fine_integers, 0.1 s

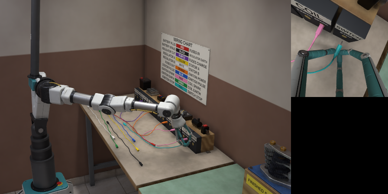R 707 -720 62, 34 -4 -94, -13 -99 0, 5, tips 0 -19 198, 5 1 200, -2 2 198. Base. Camera -322 -2151 997, 44 83 -34, 88 -47 0
70739,-71963,6152,30662,-2017,5387,475,0,-1851,19806,465,149,20015,-244,165,19825,0,0,0

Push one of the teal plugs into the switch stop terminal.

70626,-71896,6144,30661,-2006,5224,1992,0,-219,19287,-2130,-1164,18709,1861,-1044,18726,-2,1,0
